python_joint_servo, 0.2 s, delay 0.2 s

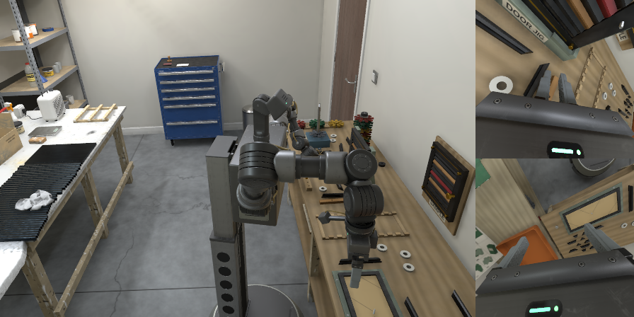R joints -5 140 7 97 -81 49 107, 378 -538 1279, 0 0 -100, 0 100 0, 110. L joints 18 94 -79 130 19 -33 -61, 376 479 886, 71 -3 -70, 43 -78 46, 17. Torso joints 767. Base. Camera 266 -1260 2001, -21 84 -49, 98 22 -5
right.servo_j([-0.094, 2.442, 0.119, 1.691, -1.406, 0.855, 1.865])
right.gripper.move(0.110)
left.servo_j([0.322, 1.642, -1.377, 2.273, 0.335, -0.583, -1.073])
left.gripper.move(0.017)
torso.move(0.767)
base.move(0.000, 0.000, 0.000)

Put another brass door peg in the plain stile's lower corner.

right.servo_j([-0.095, 2.443, 0.120, 1.690, -1.406, 0.855, 1.866])
left.servo_j([0.314, 1.788, -1.349, 2.255, 0.151, -0.349, -0.666])
left.gripper.move(0.025)
